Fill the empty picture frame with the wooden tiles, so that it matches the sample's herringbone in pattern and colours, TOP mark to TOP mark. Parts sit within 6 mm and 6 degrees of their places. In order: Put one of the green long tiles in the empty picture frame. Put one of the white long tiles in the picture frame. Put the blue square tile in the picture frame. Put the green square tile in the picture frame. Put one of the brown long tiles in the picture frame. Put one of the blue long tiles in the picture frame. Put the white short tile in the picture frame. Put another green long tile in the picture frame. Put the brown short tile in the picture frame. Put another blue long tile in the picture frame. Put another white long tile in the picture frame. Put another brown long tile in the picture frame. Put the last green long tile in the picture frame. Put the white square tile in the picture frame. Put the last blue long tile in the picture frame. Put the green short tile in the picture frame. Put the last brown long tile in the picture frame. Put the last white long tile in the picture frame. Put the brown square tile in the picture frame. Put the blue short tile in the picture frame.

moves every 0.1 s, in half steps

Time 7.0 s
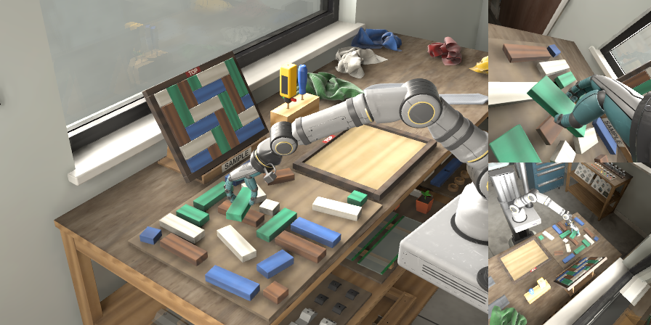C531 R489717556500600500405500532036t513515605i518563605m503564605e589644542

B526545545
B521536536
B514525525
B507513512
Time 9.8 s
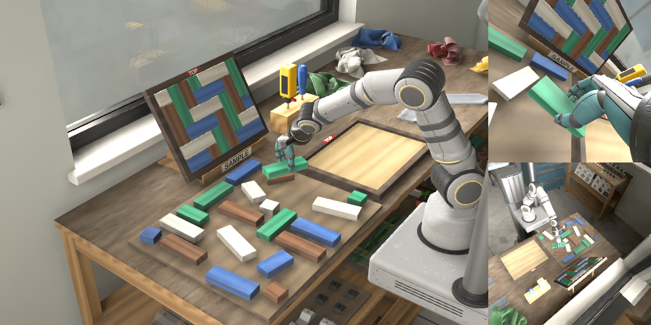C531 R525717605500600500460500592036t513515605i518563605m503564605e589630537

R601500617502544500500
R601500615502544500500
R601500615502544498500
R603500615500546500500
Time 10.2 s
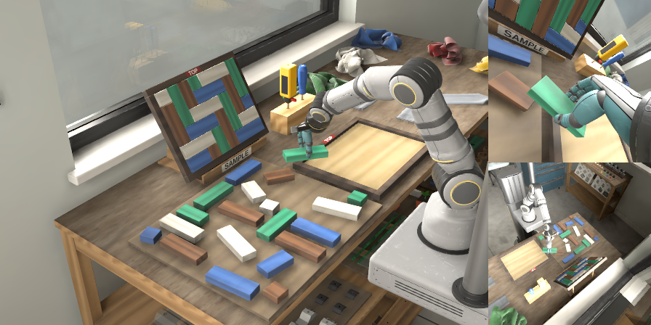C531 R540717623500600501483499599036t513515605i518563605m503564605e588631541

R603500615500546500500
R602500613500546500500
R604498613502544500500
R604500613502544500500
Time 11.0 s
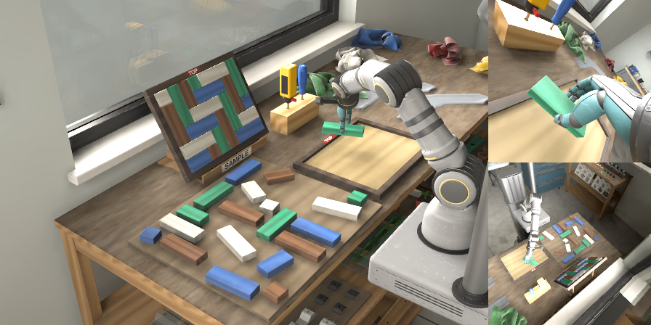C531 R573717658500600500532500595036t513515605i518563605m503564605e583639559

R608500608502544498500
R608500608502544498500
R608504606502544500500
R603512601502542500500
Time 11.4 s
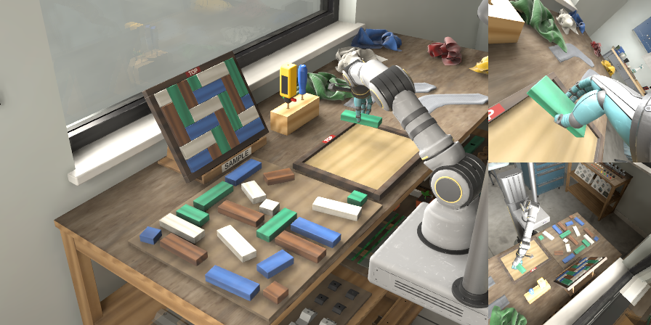C531 R589717675501600500553499585036t513515605i518563605m503564605e584649573

R581530578502532500500
R554544551500522500500
R528540526
hold
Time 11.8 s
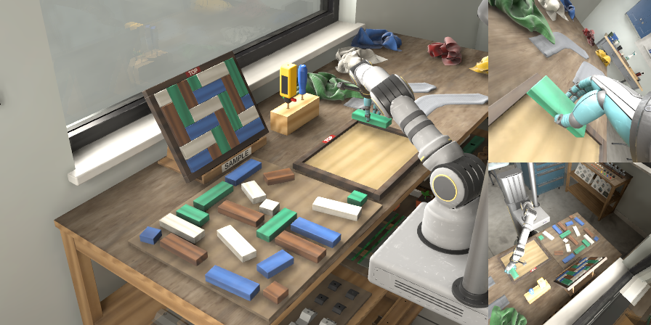C531 R598723683501600500563500577036t513515605i518563605m503564605e587659584

hold
R500502502502500500500
R500500500
hold
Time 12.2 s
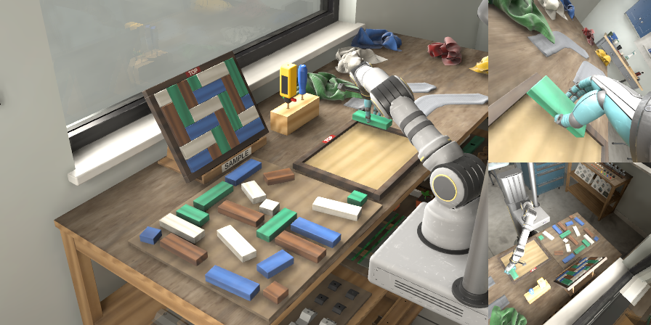C531 R598724683501600500564499577036t513515605i518563605m503564605e587660585

hold
R504514499498500502500
R508528501
R506540503
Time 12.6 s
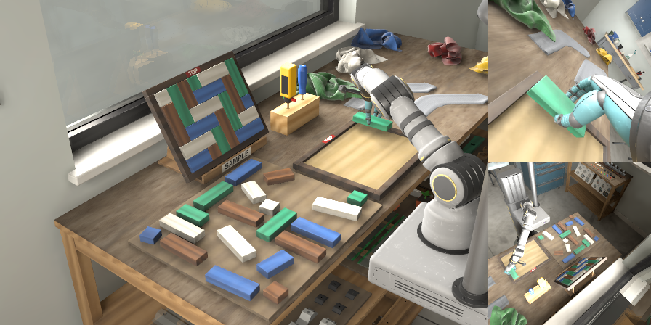C531 R599726683500600500564500577036t513515605i518563605m503564605e587660585

R501540504
R497532505
R497522505t501511498i499493499m500496499
Rt500504500i500498500m500498500
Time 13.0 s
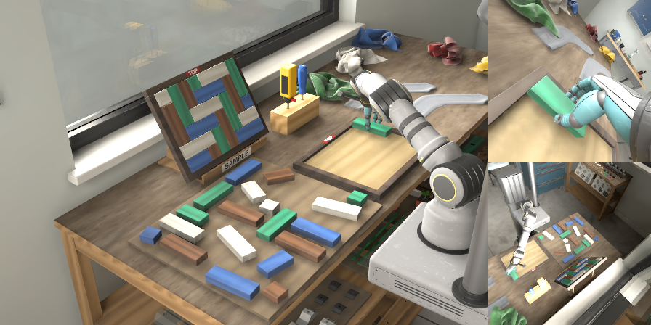C531 R599731684500600499564500577037t513514605i518564605m503564605e587663586

R498506502t500499500i500501500m500501500
R500502502t500499500i500501500m500502500
R501502504498500500500t500499500i500502500m500503500
R503502506t500498500i500503500m500503500
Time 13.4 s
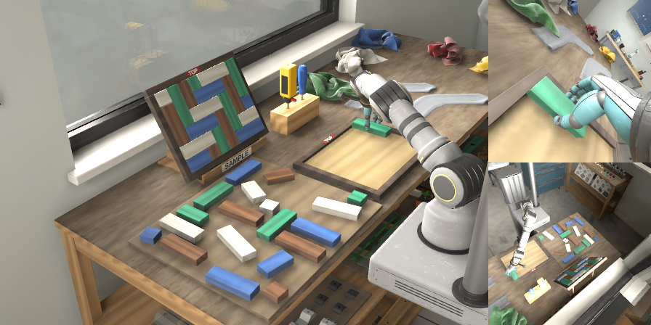C531 R599731684500600499564500577041t513512605i518565605m503566605e587664587

R505502507t500495500i500507500m500506500
R507502509i500507500m500507500
R510502511i500507500m500506500
Rt500499500i500505500m500504500
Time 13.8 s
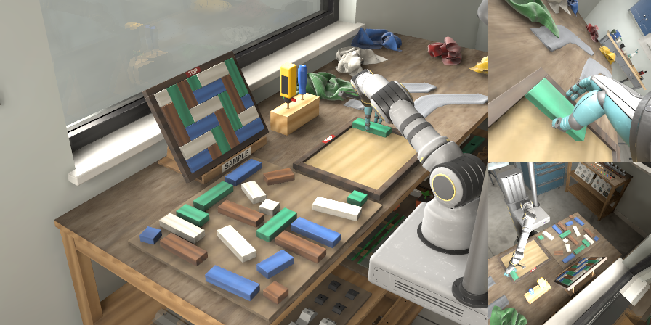C531 R600731686500600499564501577052t513507605i518571605m503572605e589665588

hold
Rt500502500i500499500
R502500502t500503500m500502501
Rt500504500i500497500
hold
R502498502t500505500m500501501
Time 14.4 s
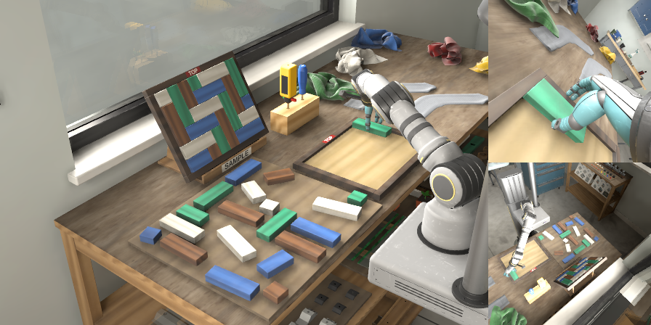C531 R600731686500600499564501577053t513505605i518571605m503572605e589665588

R500476500
R495450493i500501500m500502500
R481432466500502500500m500501500
R463432434500504500500m500499499
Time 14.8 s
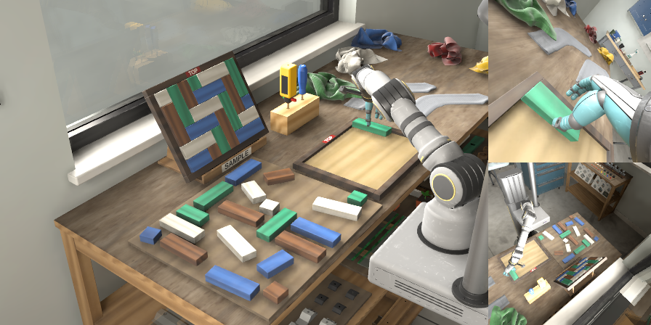C531 R599726685500600499564501577050t513509605i518571605m503573606e589662587

R446450400500506500500t500499500
R435472380t500497500m500499500
R431488366500504500500
R430498360500504500500
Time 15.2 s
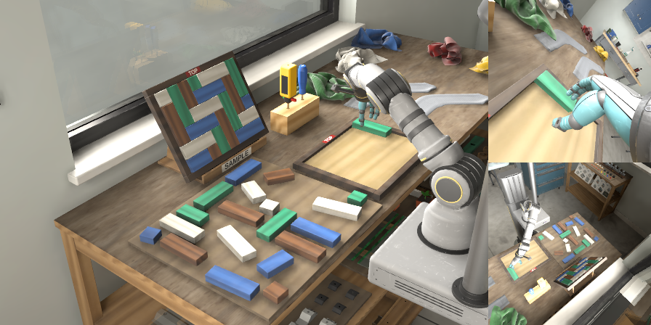C531 R590720669500600500566500575051t513508605i518571605m503572605e581650572

R432500358
R436502357
R438500355498498500500
R440500355498496500500
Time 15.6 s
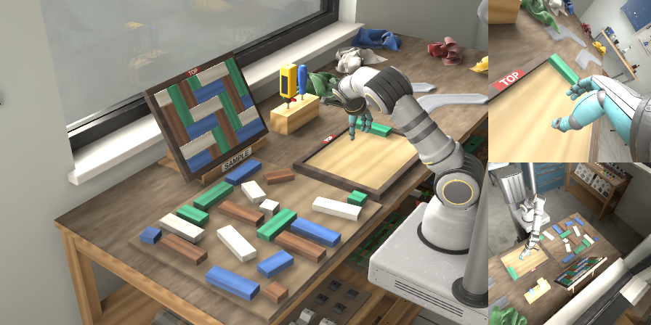C531 R580719647500600500566500575052t513507605i518571605m503572605e577641554

R442500355498494500500
R444502354498492498500
R445502354498490498500
R447502352498488498500
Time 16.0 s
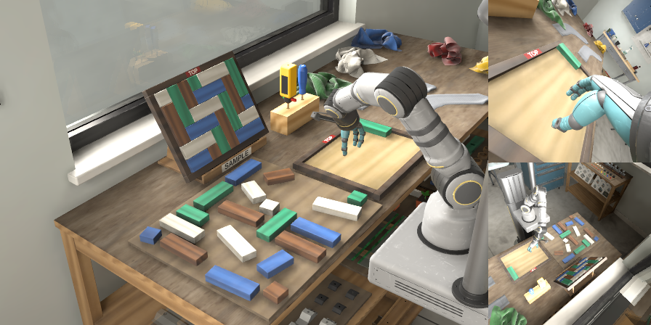C531 R571719624500600500563500578052t513507605i518571605m503572605e581635538

R449500352498486500500e552472412
R453500351500484500500e562474421
R455500351500482500500
R457502350498482498500
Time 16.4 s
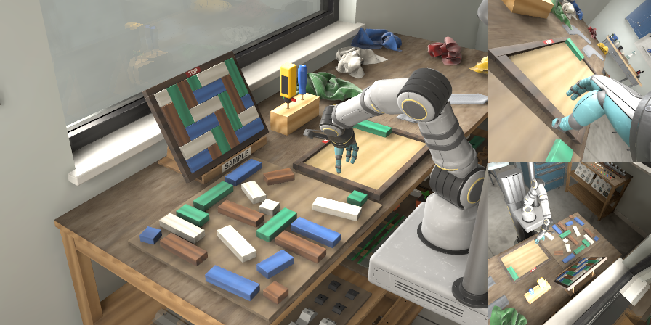C531 R563719601499600501557500582052t513507605i518571605m503572605e590630524

R459504350498480498500
R462510358498480498500
R470526387500484500500
R481542424500488500500
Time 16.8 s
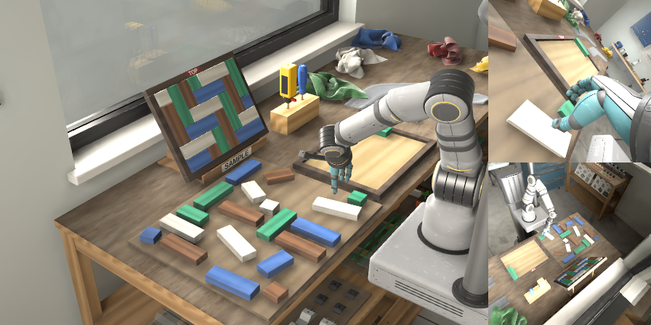C531 R557721579500600500548500588052t513507605i518571605m503572605e599628517

R490540459
hold
hold
R500502500498500500500
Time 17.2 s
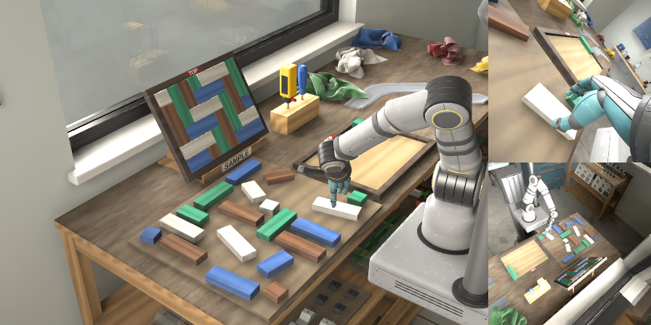C531 R556726574500600501545499589052t513507605i518571605m503572605e597630514

hold
hold
R500512500
R498526500
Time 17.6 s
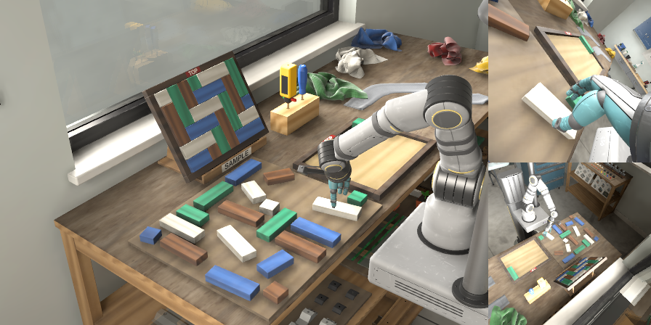C531 R556726574500600500545500589052t513507605i518571605m503572605e597630514

R498534500
R500534500t500502500i500497500m500497500
R500526500t500508500i500491500m500492500
R500516502t500504500i500494500m500494500
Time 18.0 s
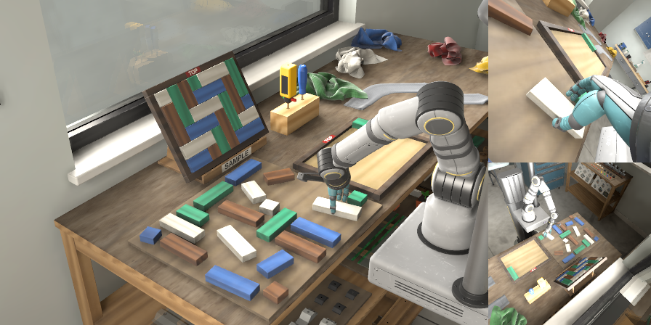C531 R555731573500600500545500589047t513509605i518568605m503569605e592632512

R500508502t500505500m500499500
Rt500501500i500498500m500498500
Rt500504500i500495500m500495500
Rt500499500
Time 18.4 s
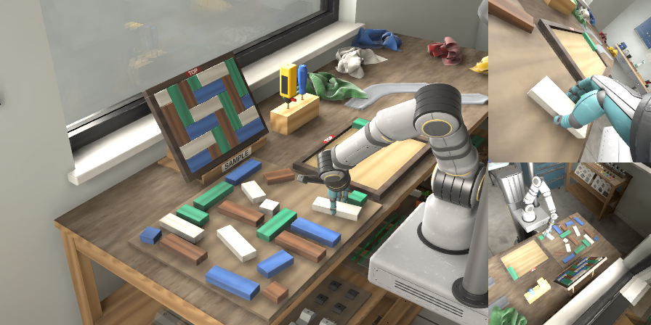C531 R555732573500600500545500589039t513512605i518564605m503565606e591633512

Rt500501500i500499500m500499500
Rt500507499i500498499m500500499
Rt501514498i500495499m500498499
Rt501516498i500492499m500496499
R500500502t501514498
Rt501514498i499490499m500494499
Ri499490498
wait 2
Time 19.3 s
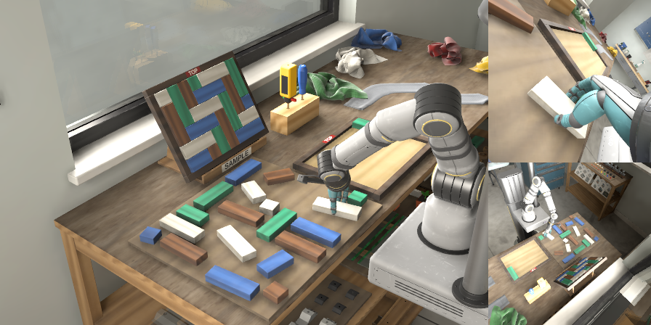C531 R555732573500600500545500589036t513514605i518563605m503563605e591633512

R500476502
R499450504500498500500
R501420522500496500500
R505408548500494500500
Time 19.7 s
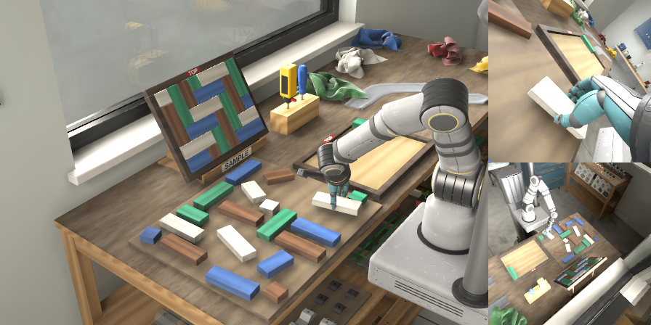C531 R555726574500600500544500590036t513514605i518563605m503563605e596630514

R510428585500490500500
R512458617500486498500
R515482639502482498500
R516494647502478500500
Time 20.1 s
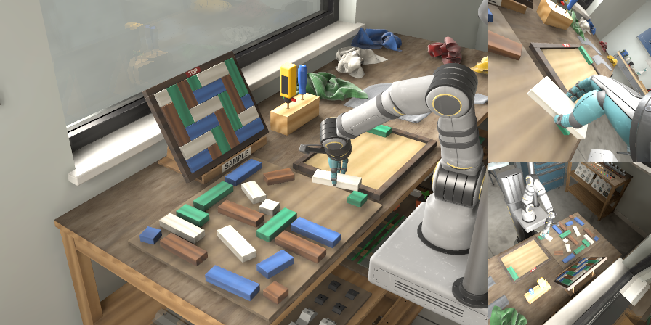C531 R557717589500600500539500592036t513514605i518563605m503563605e600627522

R519498651502474500500
R521500651502470502500
R523500652504466499500
R525500652504460501500
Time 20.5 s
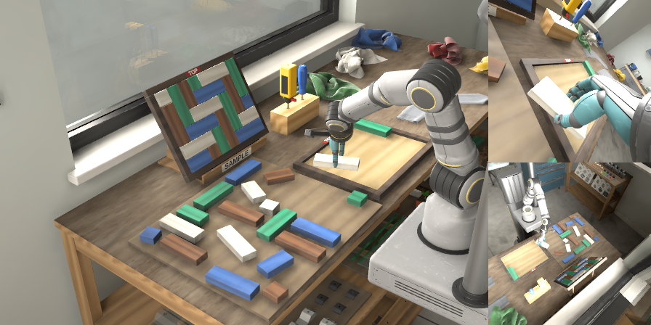C531 R560717612500600500525500597036t513514605i517563605m503563605e593628531

R528500647504456501500
R530500641502452502500
R530498631502450502500
R531498621502448502500
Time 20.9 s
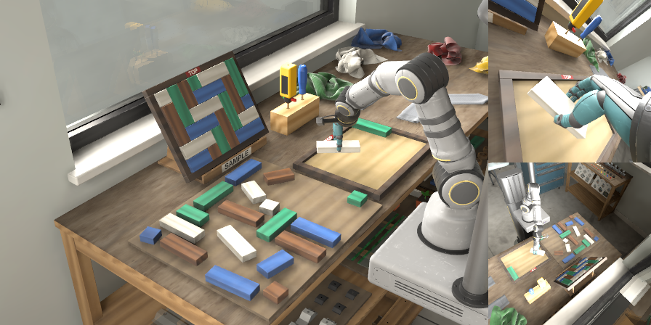C531 R564718633500600500501500600036t513514605i517563605m503563605e592630545

R531498607504448501500
R530496597504448501500
R530496587504448501500
R529496581503448504500
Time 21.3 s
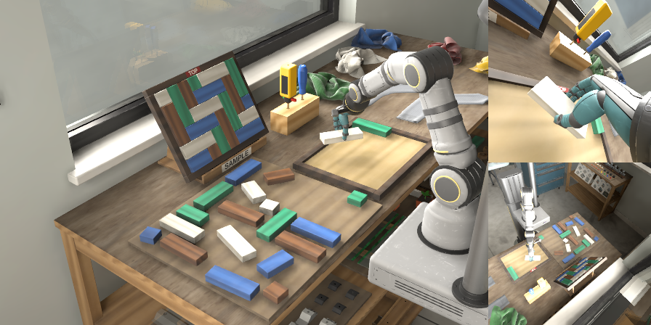C531 R568718649501600501473499596036t513514605i517563605m503563605e600631560

R529496577503448504500
R527496575501446504500
R527496575503446504500
R527496575501448504500t500515497
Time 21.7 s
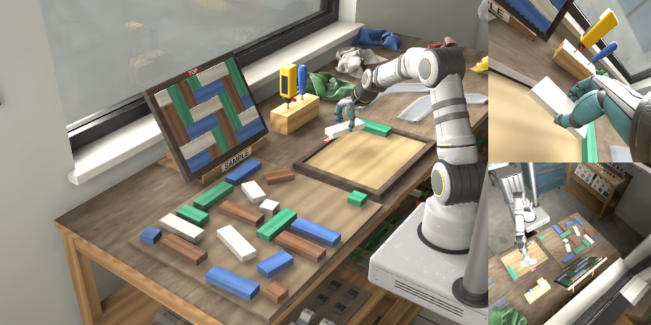C531 R573718660500600501447499585036t513514605i517563605m503563605e612636573

R527500575501448504500
R526508571501450504500
R522528558503460504500
R515544538503474504500
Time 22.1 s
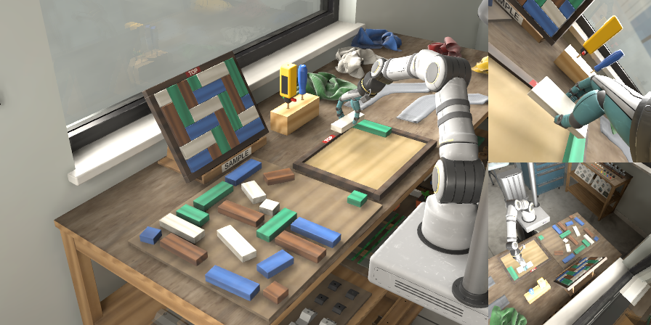C531 R576719671498600501426498568036t512514605i517563605m503563605e620647584

R509542521
hold
R501510504500498500500
R500502500
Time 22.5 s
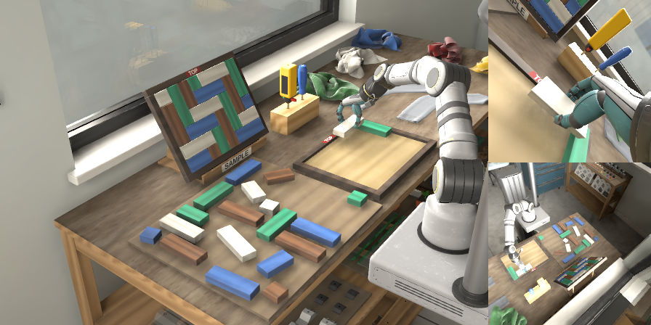C531 R578724674497600501423497563036t512514605i517563605m503563605e621652588

hold
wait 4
R498498498
hold
hold
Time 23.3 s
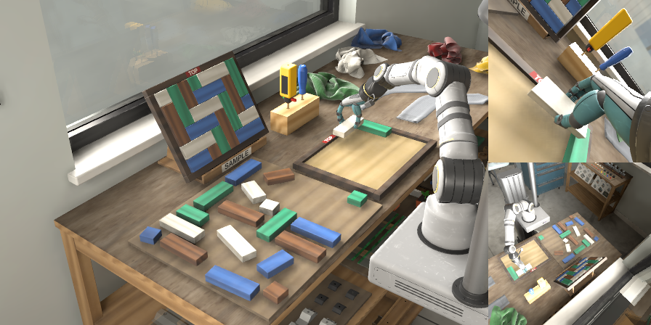C531 R577724674497600501422497563036t512514605i517563605m503563605e621652588

hold
hold
R500514500
R500530502500502502500
R501540504
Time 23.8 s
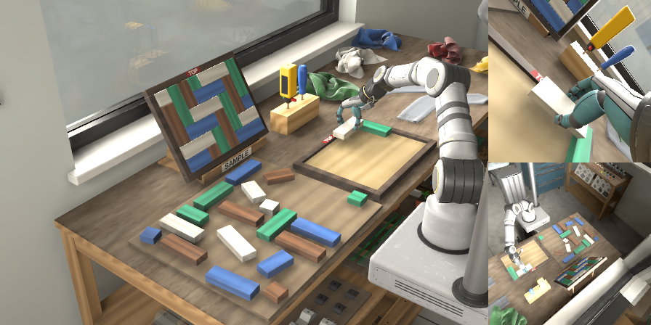C531 R577727674497600501423497563036t512514605i517563605m503563605e621652588

R503538506
R503528506
R503520506t501511498i500493499m500496499
R503512504t500504500i500498500m500499500
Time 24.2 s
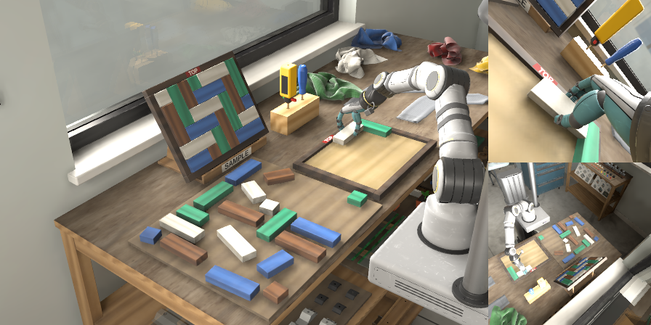C531 R578731674496600501423497564037t513514605i518563605m503563605e622655590

R500508502t500499500i500501500m500501500
R500504502i500501500m500501500
R497502505t500499500i500502500m500502500
Rt500498500i500502500m500503500
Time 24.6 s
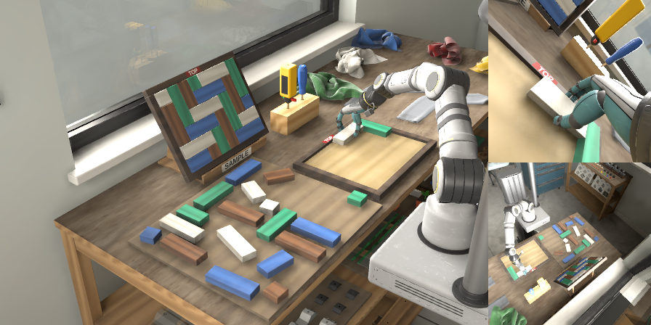C531 R578732675496600502423496564040t513511605i518565605m503564605e622656591

R493502505t500495500i500506500m500507500
R491500505i500506500m500508500
R489500508t500497500i500506500m500508500
R491500507t500499500i500503500
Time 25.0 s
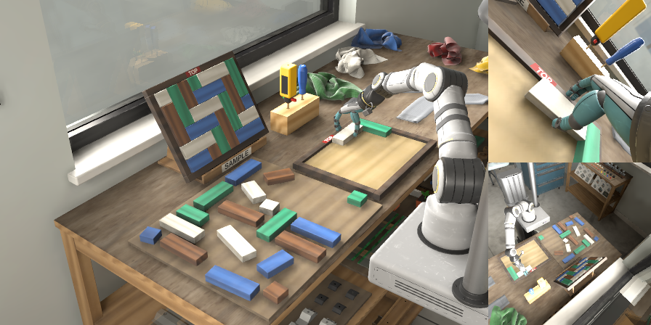C531 R576732676496600501423496564052t513507605i518571605m503572605e621656591

Rt500501500i500501500
Ri500499500
Rm500499500
Rt500503500m500497500
hold
R500496500
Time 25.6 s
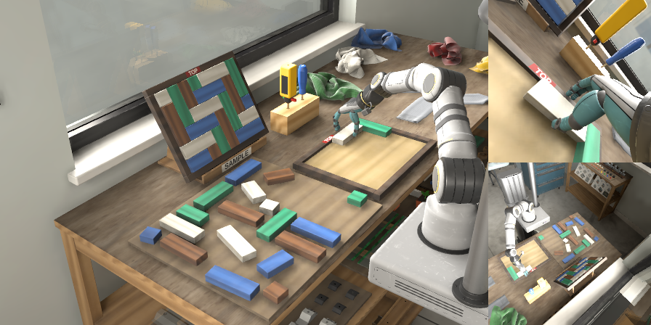C531 R576732676497600501423497564053t513506605i518571605m503572605e621657591

R502476498t500504499m500498500
R499452494t500503500i500501500m500499500
R473438478500498500500
R442440458498496500500
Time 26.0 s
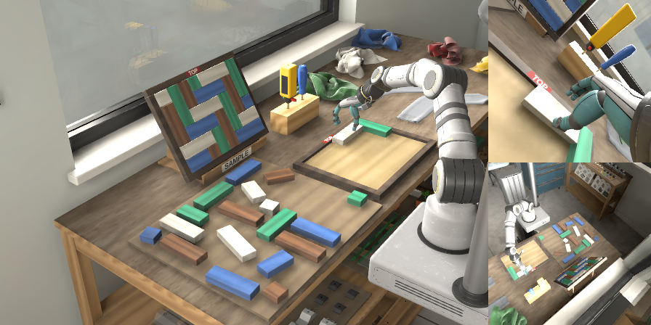C531 R574725675496600501423496563050t513509605i518571605m503571605e620654590

R408458436498494500500t500499500
R391478424496492503500t500498500
R380492418496492503500
R377498414496492503500
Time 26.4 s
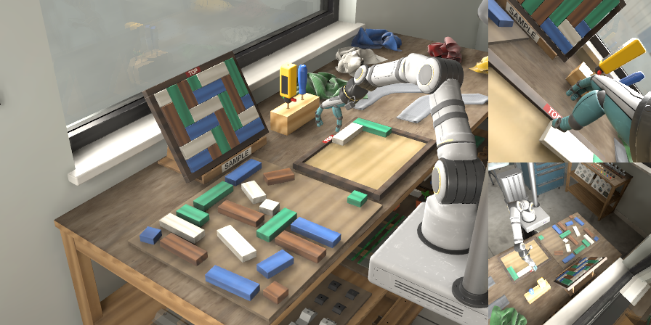C531 R558721663495600500420497560051t513507605i518571605m503571605e615647585

R377498412496492501500
R377498410496492501500
R378498410496492501500
R378500410496492503500
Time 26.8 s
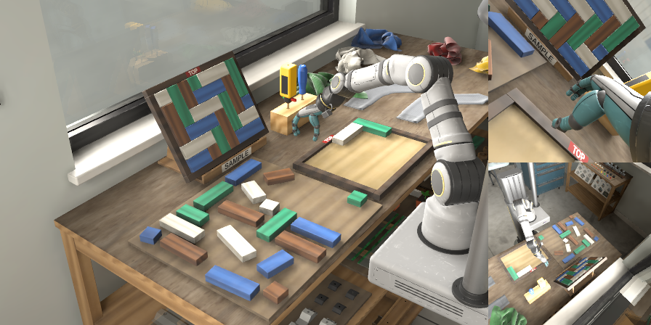C531 R539721649495600498418497557052t513507605i518571605m503571605e607643580

R380498410496492503500
R380500408496492501500
R382498407496490501500
R382498405496492501500
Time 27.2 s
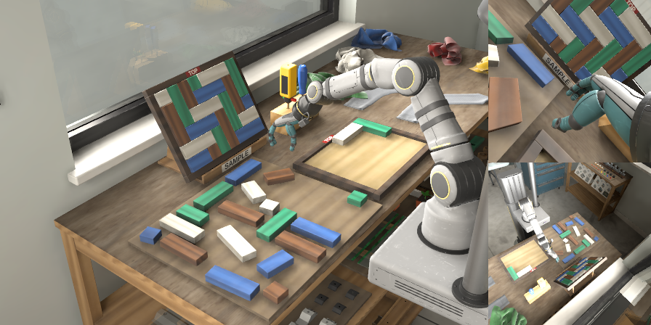C531 R520721635495600495415498553052t513507605i518571605m503571605e598642576

R384498405496492503500
R384500405496492503500
R386500403496492503500
R386500403496492501500
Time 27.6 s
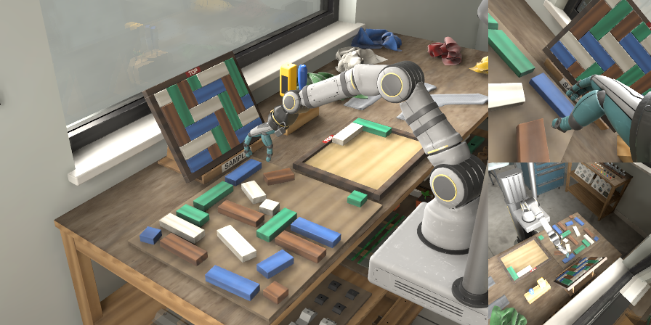C531 R502721620494600493413499550052t513507605i518571605m503571605e588643571

R387500400496492501500
R387498400496492501500
R389498398496492503500
R391498396496492503500
